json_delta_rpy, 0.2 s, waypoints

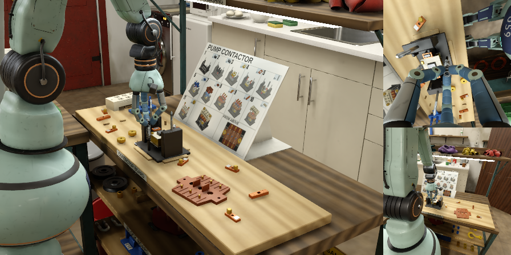R 279 25 127, -1 -3 -100, -72 69 -2, 9, tips 0 -13 146, 11 6 146, -11 6 146. Base. Camera -238 -1069 589, 48 79 -37, 86 -52 0

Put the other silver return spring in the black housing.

{"arm": {"position": {"x": 0.0, "y": 0.0, "z": -9.0}, "grip": 0.00, "thumb": {"thumb_x": 0.0, "thumb_y": 6.6, "thumb_z": -3.2}, "index": {"index_x": -9.8, "index_y": -5.4, "index_z": -5.7}, "middle": {"middle_x": 9.7, "middle_y": -5.0, "middle_z": -5.6}}}
